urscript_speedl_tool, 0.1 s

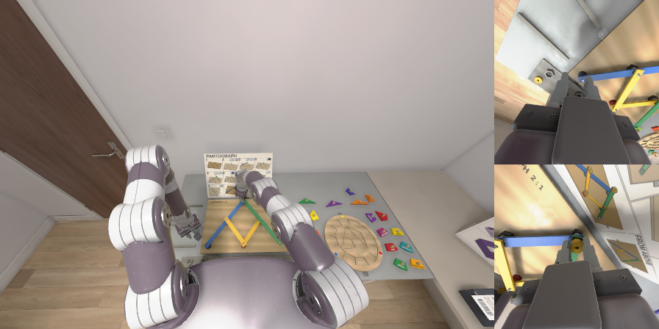R -24 894 531, 0 100 1, 44 -1 90, 25. L -261 822 293, 0 100 1, 82 0 57, 32. Base. Camera 951, 0 74 67, 100 0 0

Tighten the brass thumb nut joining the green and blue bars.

speedl(in_tool([0.000, 0.000, 0.000, -0.02, -0.02, 2.10]), a=5) # right
rq_move(254) # right
speedl(in_tool([0.000, 0.000, 0.000, 0.00, 0.00, 0.00]), a=5) # left
rq_move(168) # left
set_base([0.000, 0.000, 0.00])
